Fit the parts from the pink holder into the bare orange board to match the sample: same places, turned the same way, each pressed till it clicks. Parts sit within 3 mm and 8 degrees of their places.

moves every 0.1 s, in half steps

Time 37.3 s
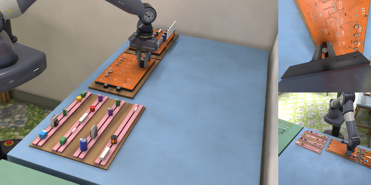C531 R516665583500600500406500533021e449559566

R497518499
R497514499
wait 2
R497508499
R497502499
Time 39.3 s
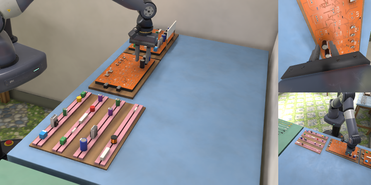C531 R515659581500600500406500533034e446554564

R473464420
R465484404
R462496396
R462498396
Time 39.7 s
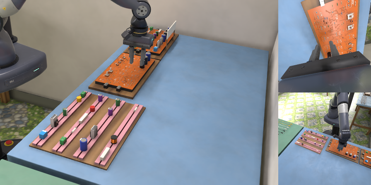C531 R509654561500600500406500533034e441546553

R463498394
R463498394
R462498396
R462498396
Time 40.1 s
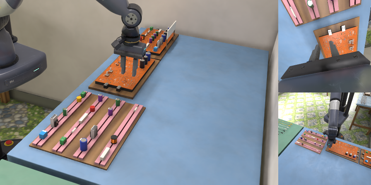C531 R501654538500600500406500533034e437541542

R465498397
R462498396
R462498396
R462498396
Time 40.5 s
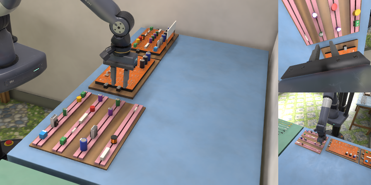C531 R494654518500600500406500533034e433539531

R462498396
R464498396
R464500396
R463500398500502500500
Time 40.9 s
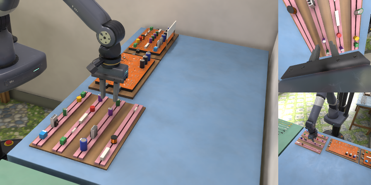C531 R486654495500600500406500533034e429540519

R462498396
R462498396
R464500396
R464500400
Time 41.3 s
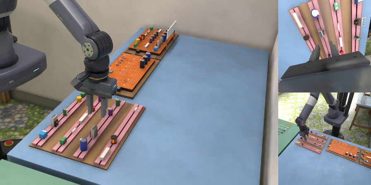C531 R478654469500600501406500534034e425543508

R467504407
R470508419
R477518440
R486524465
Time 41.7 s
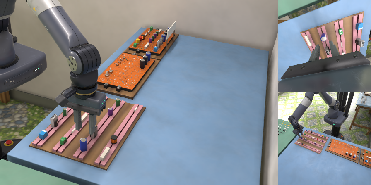C531 R471656451500600501406500534034e423548498

R493520485
R498510495
hold
hold
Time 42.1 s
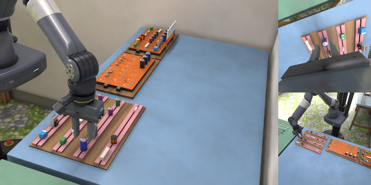C531 R471659448500600500406500534034e424550496

hold
R496510502
R496524502
R496536502
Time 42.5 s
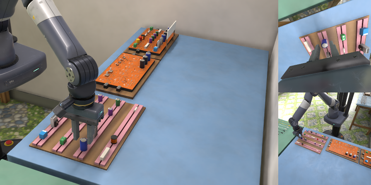C531 R471663449500600500406500534034e424551495

R498540501
R498530501
R498518501
R498506501
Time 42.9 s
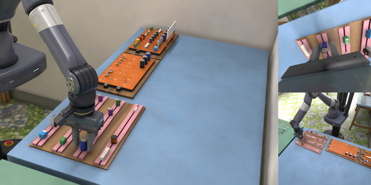C531 R471669449500600500406500534034e426555493

hold
R498498501500500500466
hold
hold
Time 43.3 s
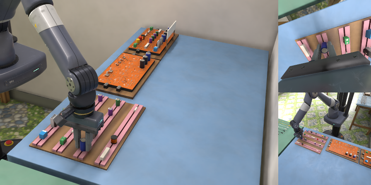C531 R471669449500600500406500534022e426555493

hold
hold
hold
R498478501
R499454503
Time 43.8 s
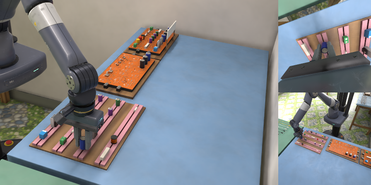C531 R471666449500600500406500534021e426554494

R501430506
R506422517
R517436547
R527462578
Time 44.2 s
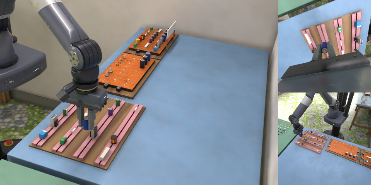C531 R473652456500600500406500534021e423545500

R531482598
R532494604500500500500
R534498605
R534498605
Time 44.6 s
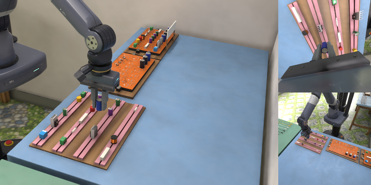C531 R481651479500600500406500534021e425540513

R534498605
R534498605
R534500603
R533500608
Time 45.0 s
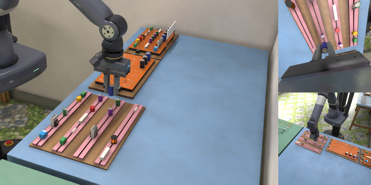C531 R489651502500600500406500534021e429538524

R535498607
R534498603
R534498603
R534498603
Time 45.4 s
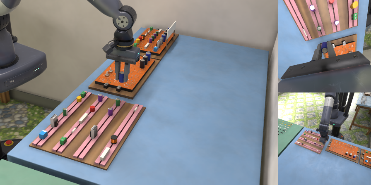C531 R497651526500600500406500534021e433538535

R534498603
R534498605
R534498605
R534500605
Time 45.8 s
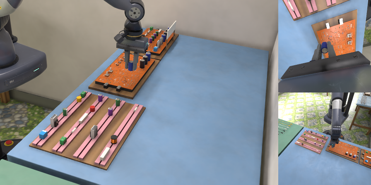C531 R505651549499600500406500534021e437541546

R534500603
R533504602
R526520587
R520536568
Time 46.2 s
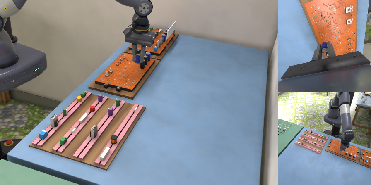C531 R512654570499600500406499534021e442548557

R513542538
R504540514
R498528501
R497512499499498498500
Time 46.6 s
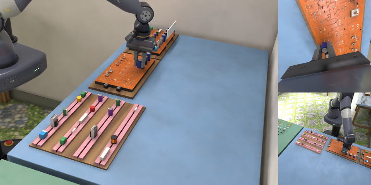C531 R513662574500600500406500534021e446553560

R497504499
R497500499500500500500
hold
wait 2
R497504499
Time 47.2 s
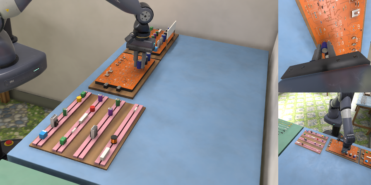C531 R513662574500600500406500534021e446553560

R497508499
R497508499
R497506499
R497508499
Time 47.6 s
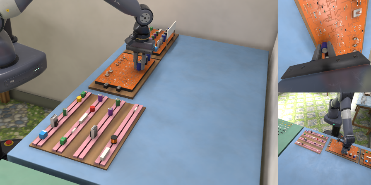C531 R513664574500600500406500534021e447554561

R497506499
R497508499
R497512499
R497516499
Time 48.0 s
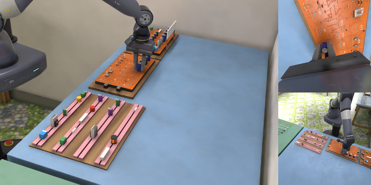C531 R513665574500600500406500534021e448555561

R497518499
R497518499
R497516499
hold
hold
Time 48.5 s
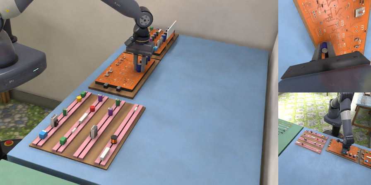C531 R513666574500600500406500534021e448556561

R497508499
R497502499
R497498499
R497496499
hold
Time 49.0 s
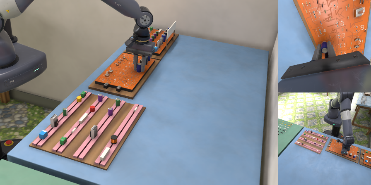C531 R513666574500600500406500534021e448556561

hold
R497496499500500500513
hold
hold
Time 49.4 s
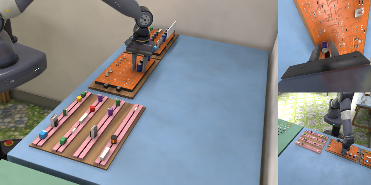C531 R513666574500600500406500534034e448555561

hold
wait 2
R497480499
R496460495
R489448476
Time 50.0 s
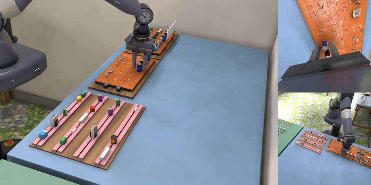C531 R513662573500600500406500534034e446553560

R482446451500500500496
R474462424
R466484406
R463494398
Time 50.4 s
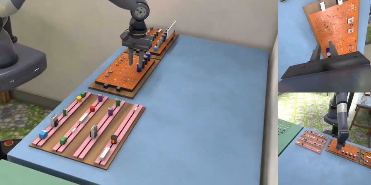C531 R507654558500600500406500534030e440545552

R465496399
R465498397
R463500398
R463498398
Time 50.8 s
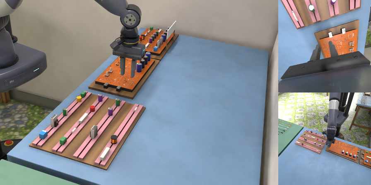C531 R500654535500600500406500534030e436541541

R465498399
R465498397
R463498398
R463498398
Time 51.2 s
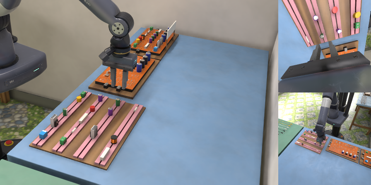C531 R493654513500600500406500534030e432539530

R463500398
R465500397
R465498397
R465498397
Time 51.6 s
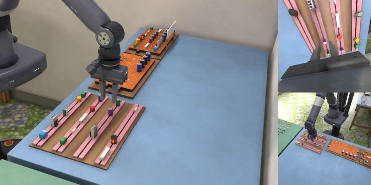C531 R485654490500600500406500534030e429540518

R464500402
R467504407
R469508417
R476516438
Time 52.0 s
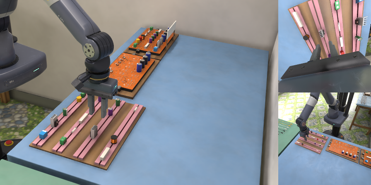C531 R478655470500600500406500534030e426543508

R485522461
R494518481
R498510495
R498504501
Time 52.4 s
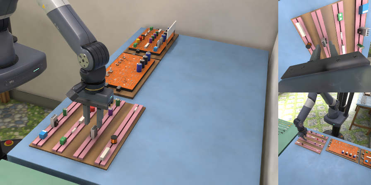C531 R476659464500600500406500534030e426546504

hold
R498498501
hold
R498500501
R498510501
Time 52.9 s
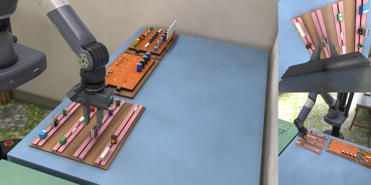C531 R476660464500600499406500534030e426546504

R498524501
R498536501
R498540501
R498530501
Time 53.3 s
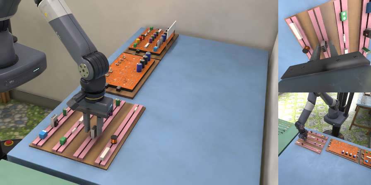C531 R476668464500600500406500534030e429550502

R498518501
R498506501
hold
R496498502500500500470
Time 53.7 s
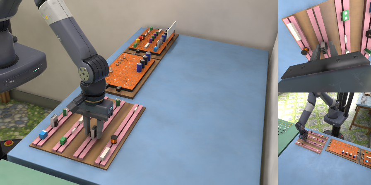C531 R476669464500600500406500534030e430551501

hold
hold
hold
hold
hold
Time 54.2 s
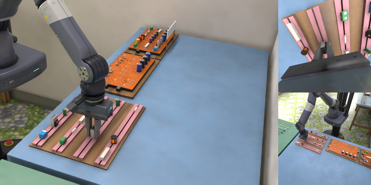C531 R476669464500600500406500534015e430551501

R500480500
R500458500
R500434504
R502422514
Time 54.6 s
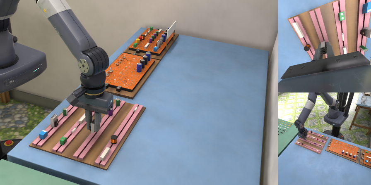C531 R476661464500600499406500534015e427547504

R513434543
R522458573
R529478594
R532492600
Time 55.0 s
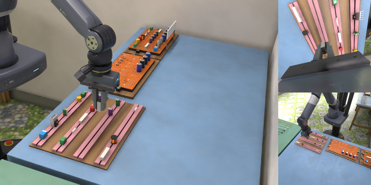C531 R480651476500600499406500534015e426540514

R533498602
R534500603
R534500603
R532498604
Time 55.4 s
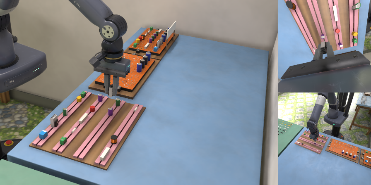C531 R489651502499600499406500534015e429538525

R531498602
R534498603
R533498602
R532498600
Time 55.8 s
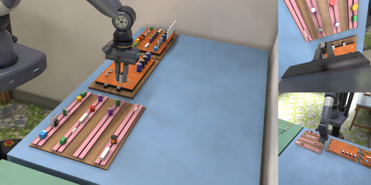C531 R496651525500600499406500534015e433538536

R533500602
R533500602
R532500604
R529502599
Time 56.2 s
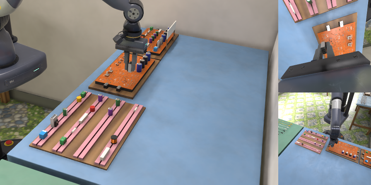C531 R504651547499600499406500534015e437541547

R527518589
R523534571
R512542541
R502540514
